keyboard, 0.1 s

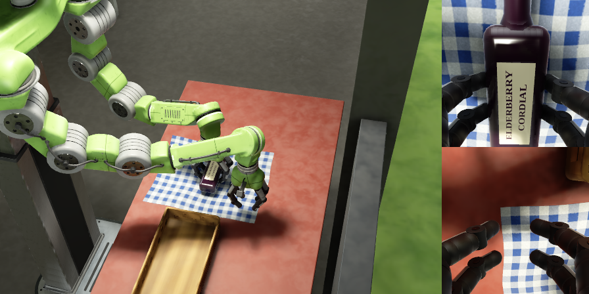R 22 1382 1116, 0 100 0, -96 0 27, 30, tips 18 -23 147, 18 23 146, -18 23 146, -18 -23 147. L -89 1428 1270, -1 100 0, 96 1 -27, 48, tips 18 31 146, 18 -32 146, -18 -32 146, -18 32 146. Base. Camera 2241, -3 72 70, 100 4 0

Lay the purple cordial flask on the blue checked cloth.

L> a1 f2 x14
